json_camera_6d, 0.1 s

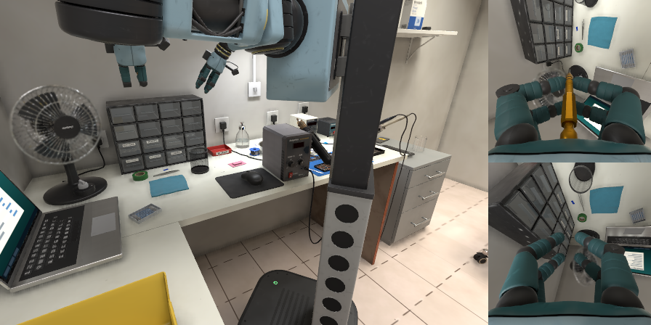R -160 -296 961, -56 71 42, 16 59 -79, 14, tips 19 -15 131, 19 15 131, -19 15 131, -19 -15 131. L -297 -222 659, -32 43 84, 35 88 -32, 4, tips 19 10 109, 19 -11 109, -19 -6 107, -19 6 107. Base. Camera 1214, -2 -92 -39
{"right": {"position": [-0.160, -0.296, 0.961], "rotation": [0.812, 0.377, 0.445, 0.161, 0.589, -0.792], "gripper": 0.014, "thumb": [0.019, -0.015, 0.131], "index": [0.019, 0.015, 0.131], "middle": [-0.019, 0.015, 0.131], "ring": [-0.019, -0.015, 0.131]}, "left": {"position": [-0.297, -0.222, 0.659], "rotation": [0.880, -0.199, 0.431, 0.355, 0.879, -0.319], "gripper": 0.004, "thumb": [0.019, 0.010, 0.109], "index": [0.019, -0.011, 0.109], "middle": [-0.019, -0.006, 0.107], "ring": [-0.019, 0.006, 0.107]}, "base": [0.000, 0.000, 0.000]}

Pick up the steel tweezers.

{"right": {"position": [-0.160, -0.296, 0.959], "rotation": [0.812, 0.377, 0.446, 0.160, 0.590, -0.791], "gripper": 0.014, "thumb": [0.019, -0.015, 0.131], "index": [0.019, 0.015, 0.131], "middle": [-0.019, 0.015, 0.131], "ring": [-0.019, -0.015, 0.131]}, "left": {"position": [-0.297, -0.221, 0.657], "rotation": [0.880, -0.199, 0.431, 0.355, 0.879, -0.319], "gripper": 0.000, "thumb": [0.019, 0.005, 0.106], "index": [0.020, -0.002, 0.102], "middle": [-0.019, -0.001, 0.104], "ring": [-0.019, 0.001, 0.103]}, "base": [0.038, 0.040, 0.092]}
